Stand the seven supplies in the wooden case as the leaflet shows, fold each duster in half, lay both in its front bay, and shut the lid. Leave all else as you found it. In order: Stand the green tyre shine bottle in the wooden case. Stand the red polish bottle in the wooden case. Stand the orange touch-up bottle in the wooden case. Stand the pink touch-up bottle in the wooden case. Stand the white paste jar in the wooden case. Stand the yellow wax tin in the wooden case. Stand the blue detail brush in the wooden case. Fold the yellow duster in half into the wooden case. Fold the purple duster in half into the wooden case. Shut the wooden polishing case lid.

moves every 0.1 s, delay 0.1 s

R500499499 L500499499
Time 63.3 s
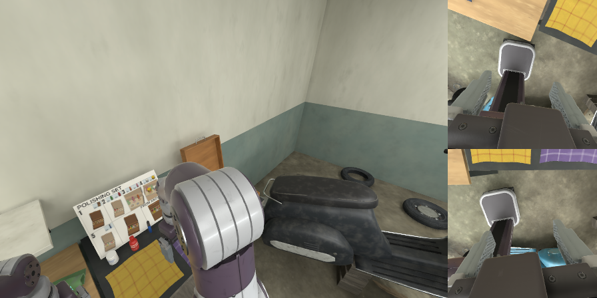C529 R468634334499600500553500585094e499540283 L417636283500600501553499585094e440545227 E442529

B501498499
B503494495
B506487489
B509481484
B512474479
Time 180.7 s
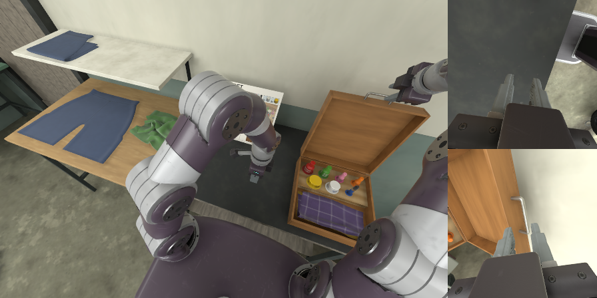C554 R637588372524573564525431568028e583546278 L532655329501600501466501406028e498544300 E521554

R499498500
hold
hold
hold
R500507507500500500497
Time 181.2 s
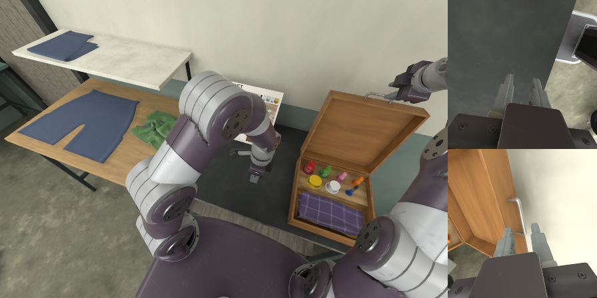C554 R638588372524572565525431568028e583546278 L532655329501600500466501406028e498544300 E521554

R502515514
R505522519
R506523520
R505519517
R504513512
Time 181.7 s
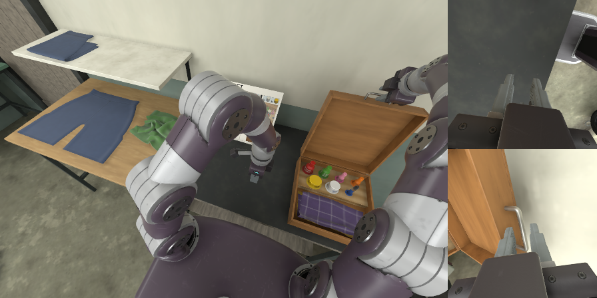C554 R640597380524573565525431568025e587553285 L532655329501600500466501406028e498544300 E521554

R501506505
hold
hold
R499500499500500500497
hold
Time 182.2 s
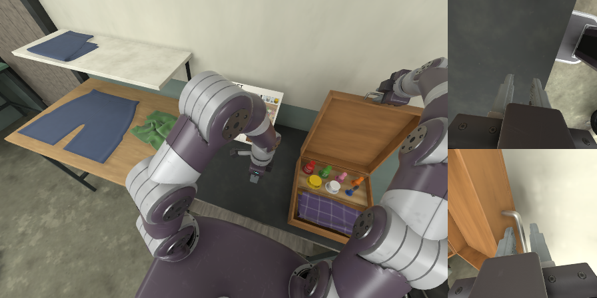C554 R641600383524572565525431568025e588556288 L532655329501600500466501406028e498544300 E521554

R499499500500500500497
hold
R498499499500500500497
hold
R498499499500500500497
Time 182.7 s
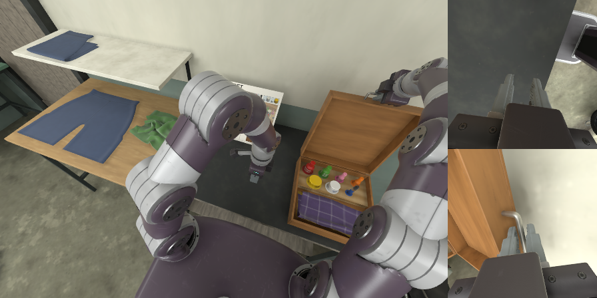C554 R641600383524572565525431568016e588556288 L532655329501600500466501406028e498544300 E521554

R499498499
R499498499500500500497
R499499499
R499499499500500500497
hold
